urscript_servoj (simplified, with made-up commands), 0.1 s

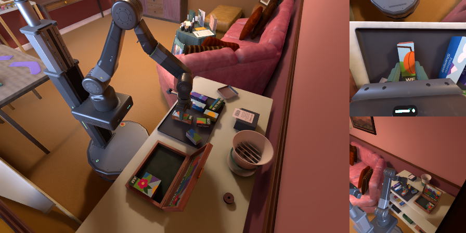R joints -12 43 89 0 49 -164, 555 42 46, -1 0 -100, 6 100 0, 38. Torso joints 364. Base. Camera 722 -572 768, -22 62 -76, 94 33 0
servoj([-0.2164, 0.7433, 1.5471, -0.0002, 0.8561, -2.8611])
rq_move(166)
set_torso([0.364])
set_base([0.000, 0.000, 0.0000])

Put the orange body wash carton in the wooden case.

servoj([-0.2019, 0.6949, 1.5387, -0.0031, 0.9059, -2.8302])
rq_move(169)
